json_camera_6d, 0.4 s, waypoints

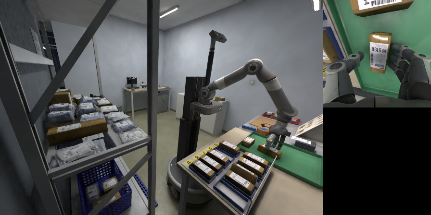R 812 297 879, -25 95 18, 85 13 51, 74, tips 0 -50 176, 30 48 178, 0 48 178, -30 48 178. Base. Camera 1434, 3 -95 -31
{"arm": {"position": [0.812, 0.297, 0.879], "rotation": [-0.459, -0.283, 0.842, 0.852, 0.127, 0.507], "gripper": 0.074, "thumb": [0.000, -0.050, 0.176], "index": [0.030, 0.048, 0.178], "middle": [0.000, 0.048, 0.178], "ring": [-0.030, 0.048, 0.178]}, "base": [0.000, 0.000, 0.000]}

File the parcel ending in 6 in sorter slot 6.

{"arm": {"position": [0.811, 0.296, 0.879], "rotation": [-0.460, -0.288, 0.840, 0.887, -0.104, 0.450], "gripper": 0.075, "thumb": [0.000, -0.051, 0.176], "index": [0.030, 0.048, 0.178], "middle": [0.000, 0.048, 0.178], "ring": [-0.030, 0.048, 0.178]}, "base": [0.000, 0.000, 0.000]}
